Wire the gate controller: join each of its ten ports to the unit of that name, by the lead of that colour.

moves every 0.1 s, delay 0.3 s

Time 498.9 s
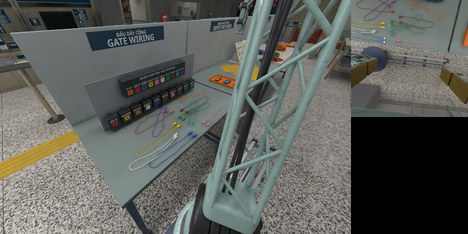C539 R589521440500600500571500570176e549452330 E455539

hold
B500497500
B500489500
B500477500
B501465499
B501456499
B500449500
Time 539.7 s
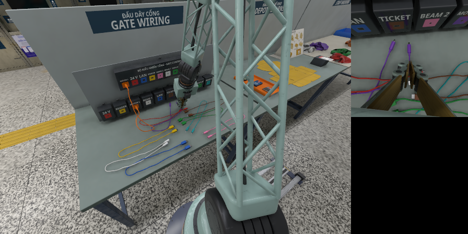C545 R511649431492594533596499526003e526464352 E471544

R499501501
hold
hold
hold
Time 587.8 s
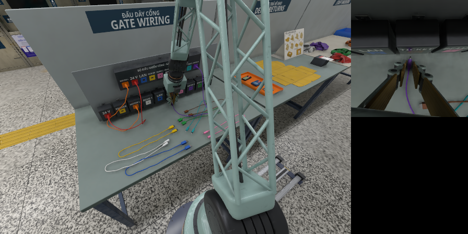C545 R495650442490596527594500534021e518469359 E471544

R500500500500500500479
hold
hold
hold
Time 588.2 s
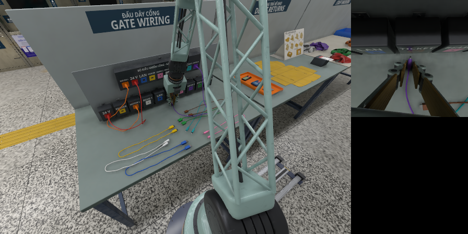C545 R495651442490596528594500534021e518470359 E471544

hold
hold
hold
hold
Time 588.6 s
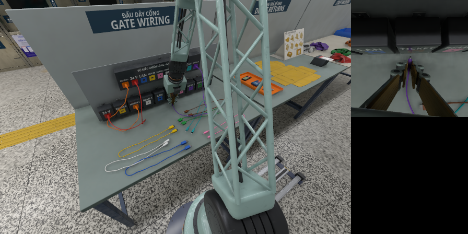C545 R495651442490596528594500534010e518470359 E471544

R503492495
R506482490
R510470488500499500500
R513462491
R516456499499498499500
R518456508499496499500
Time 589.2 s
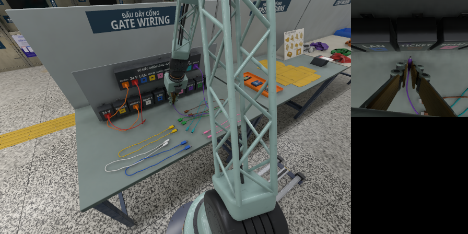C545 R496646439490595528594500535010e519467355 E471544

R523460516498495500500
R530465519499495500500
R538477521500495500500
R543489521501496499500
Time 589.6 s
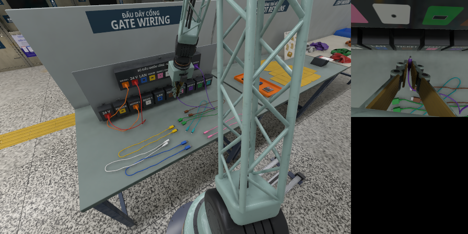C545 R504627440489596527592500539010e526458342 E471544

R546501521501496499500
R546509520501496499500
R542519521501497499500
R534527522501498499500
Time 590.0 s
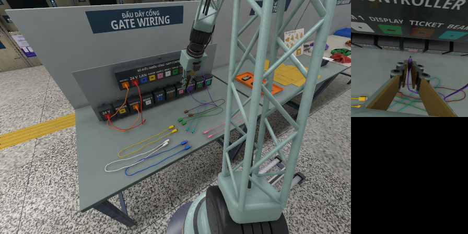C545 R520619449486596526589501546010e535457340 E471544

R521531520
R510530517
R502523514
R498515511
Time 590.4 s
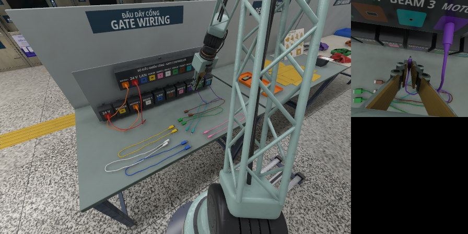C545 R536628457484596525587502550010e544463351 E471544

R497507506
hold
hold
hold
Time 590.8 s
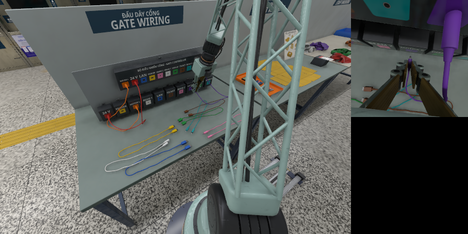C545 R537636463485596525587500550010e546469361 E471544

hold
R499500503
R498500506499500500500
R497500507
R497500506
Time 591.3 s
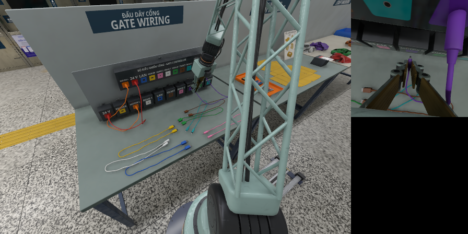C545 R537637463485596526587500550010e545469361 E471544

R497499506
R496500505
R496500505
R496500505501500500500
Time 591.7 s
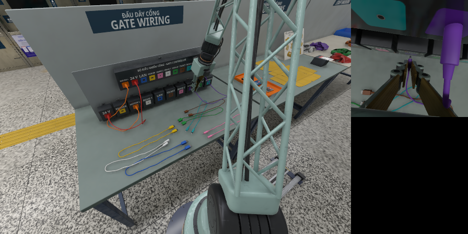C545 R536637466485596525587501550010e545471363 E471544

R495500506
R495500507
R494500509502500500500
R493500510
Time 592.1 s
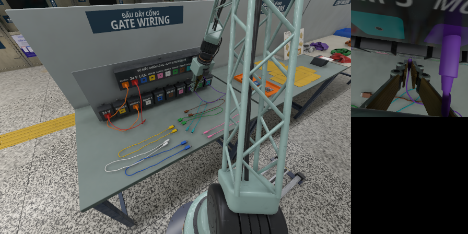C545 R535637467485596525587501549010e544471364 E471544

hold
hold
hold
hold
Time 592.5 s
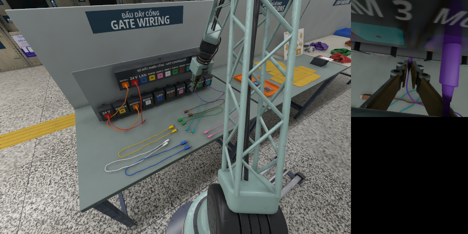C545 R534637469486596525587500549010e543472365 E471544

hold
hold
hold
hold
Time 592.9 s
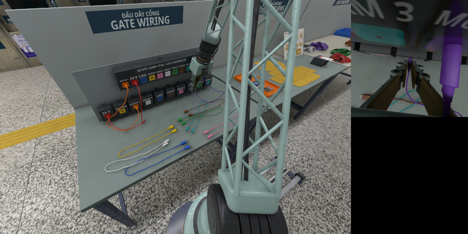C545 R534636469486596525587500549010e543472365 E471544

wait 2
R497500504
R498500501502499501510
R498500500
R498500500
hold
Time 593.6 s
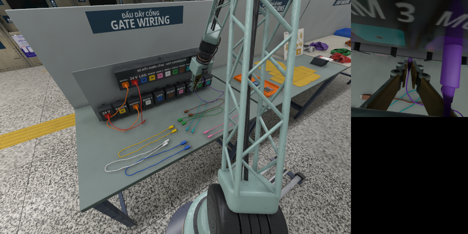C545 R534636469486596525587500549010e544472364 E471544

R498500500500500500500
hold
hold
hold
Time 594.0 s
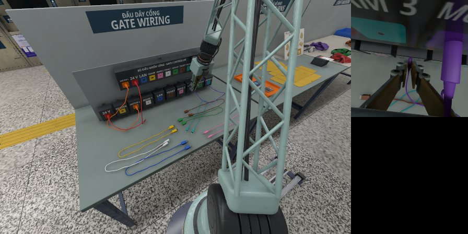C545 R534636468485595527587500549010e544471364 E471544

R500499499
R502490496
R505479491
R508464485
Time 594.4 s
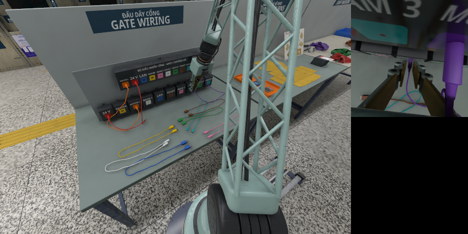C545 R534636468485595527587500549021e544471364 E471544

R511454482
R512447480
R513444479
R511444476499498500500
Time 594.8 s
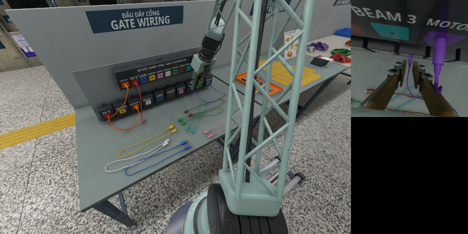C545 R536628465485595527587500549021e545466356 E471544

R508446473499495500509
R497462467498486500500
R486480461498477499500
R479499462498472499500
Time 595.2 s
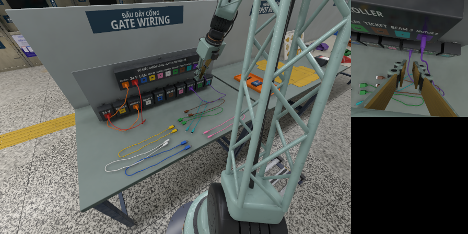C545 R541604455485595528586499550021e546455336 E471544

R476510465498471500500
R475519469498470501500
R476522470498470501500
R479525471498470500500
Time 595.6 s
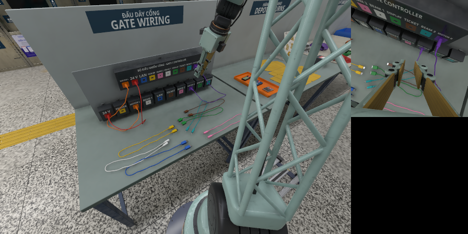C545 R537593440479595522568498573030e545449323 E471544

R479528473498470500500
R480531474498471501500
R482533476498471501500
R484534477499471500500
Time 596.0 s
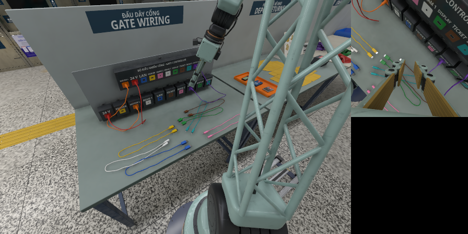C545 R527602427472596511530498595030e544449324 E471544

R484535478499471500500
R484534478499472500500
R485533480499473500500
R487528482499477500500
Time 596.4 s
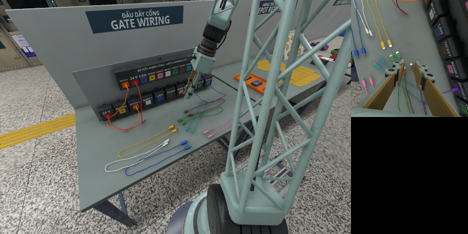C545 R518616416471596497486499599030e541453334 E471544

R489523486500481500500
R492516489500486500500
R495511493500491500500
R498506496500496500500
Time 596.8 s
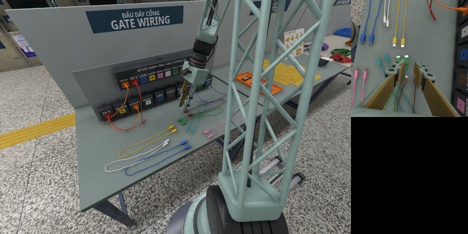C545 R512630407475596485448500586030e537459344 E471544

hold
hold
hold
R501510501500500500496
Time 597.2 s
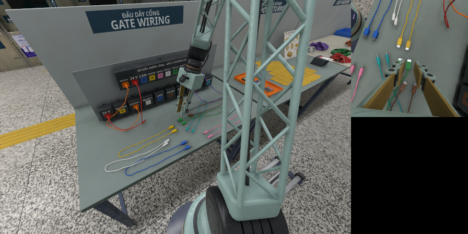C545 R509636404478596481436500577030e534461348 E471544

R502522502
R503529503
R504528502
R503522502
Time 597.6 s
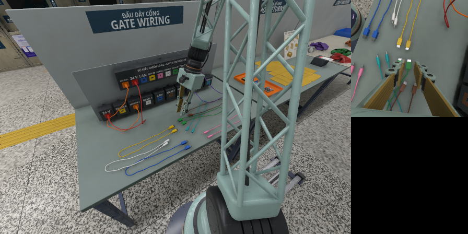C545 R510637404478596481436500577030e534462350 E471544

R501515501
R501507500
R500504500
R500501500
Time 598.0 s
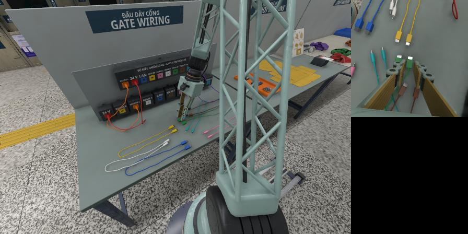C545 R511649405478595480436501577026e534468359 E471544

hold
hold
R500500500500500500475
hold
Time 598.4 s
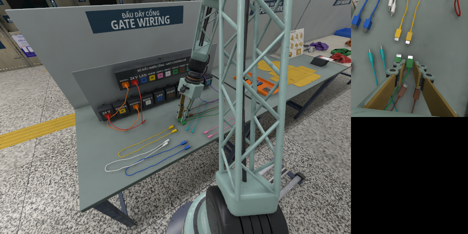C545 R511651405478596481436500577025e534469361 E471544

hold
hold
hold
hold
hold
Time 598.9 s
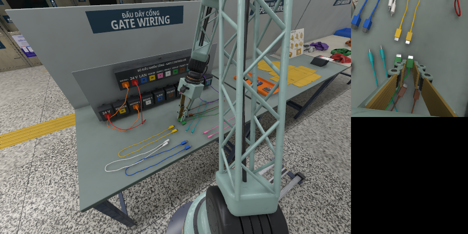C545 R511651405478596481436500577019e534469360 E471544

hold
R500490500
R501477501500502500500
R505463504500507500500
R509455507499513500500
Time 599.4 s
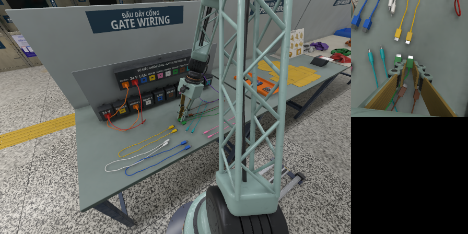C545 R511651405478596481436500577019e534469360 E471544

R515451511499520501500
R519452515499525501500
R522454517499527501500
R523457518499528500500
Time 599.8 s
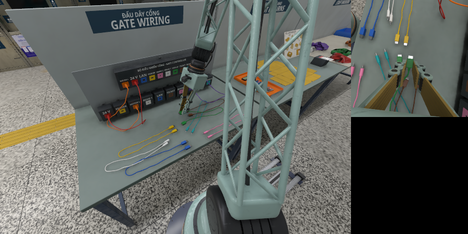C545 R514634407476596485448500585019e536461349 E471544

R526460521500528499500
R528465523500528499500
R532469525500528500500
R535474527500528500500
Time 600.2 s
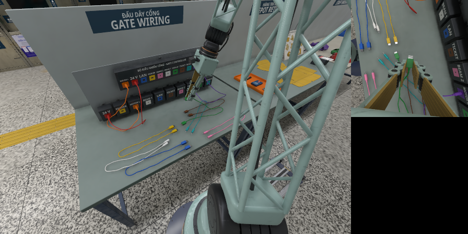C545 R524614415471596496486500599019e543453334 E471544

R538478530501528499500
R540481531501528499500
R541482532501529499500
R542484532501529499500
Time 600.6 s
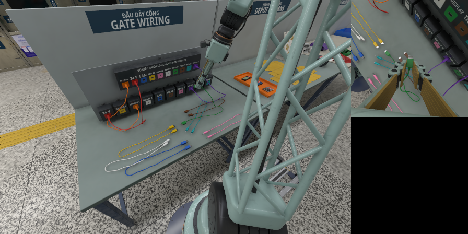C545 R538601426471595507528501596019e548450326 E471544

R542486532501528498500
R541490533501528498500
R532509534501524498500
R521531533501519498500
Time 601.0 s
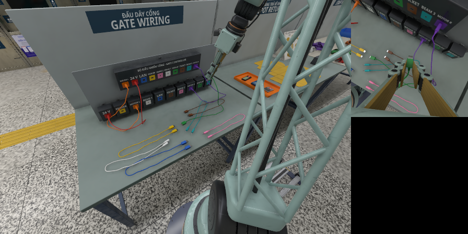C545 R556593439476595518565502576019e553450325 E471544

R508549528501511498500
R497556520
R491560516
R490560515502501499500
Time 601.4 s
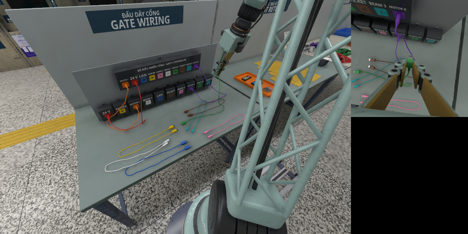C545 R568600453484596523586502551019e557454334 E471544

R489557517
R488552519
R485533524
R482514528
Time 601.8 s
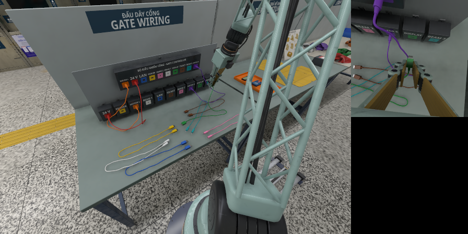C545 R565625460486596524587501549019e559464351 E471544

R485503524
R490502518
R494500509
hold
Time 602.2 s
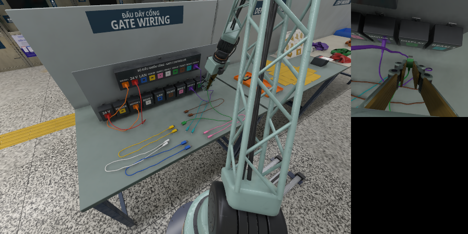C545 R559636471486596524587500549019e557473365 E471544

hold
hold
hold
R498500502
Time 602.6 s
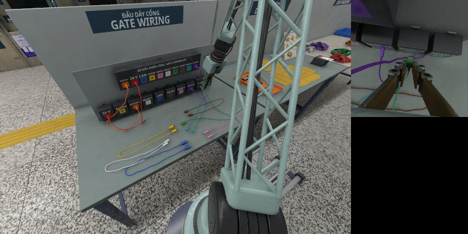C545 R556636474486596525587500549019e555475368 E471544

R497501505
R496501506500499500500
R497500506
R497500505
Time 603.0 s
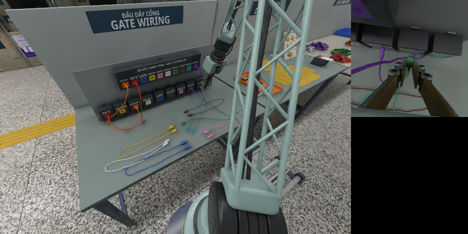C545 R556636475486596525587500549019e555475368 E471544

R497500505
R496500505501500501500
R495500506
R495500507
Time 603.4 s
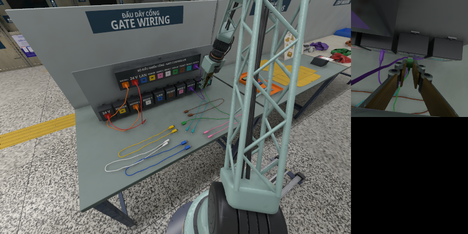C545 R555636477485596525587500550019e555476370 E471544

R494500508502500500500
R493501509
R492501510
R493500509502500502500
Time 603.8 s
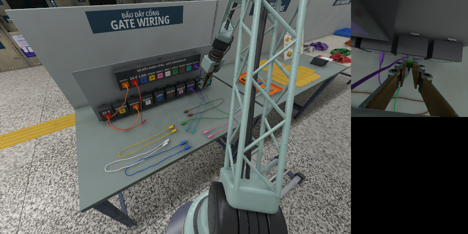C545 R554636478485596524587500550019e554477370 E471544

hold
hold
hold
hold
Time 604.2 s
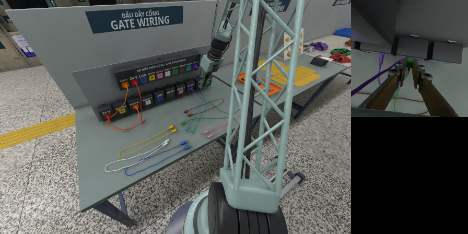C545 R553636479486596524587500550019e553477371 E471544

hold
hold
hold
hold
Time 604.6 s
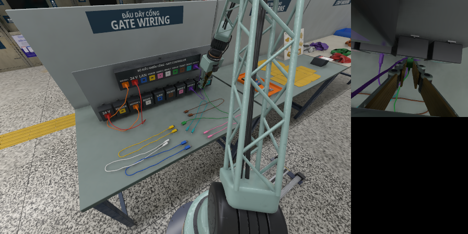C545 R553636479487596525587499550019e553477371 E471544

R493501508
hold
hold
hold
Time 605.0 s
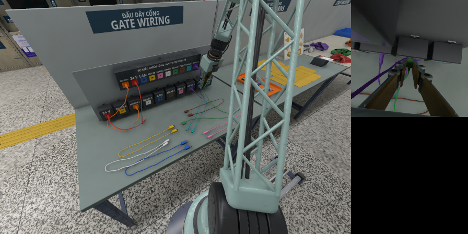C545 R553636479488596525587499550019e553477371 E471544

hold
hold
hold
hold
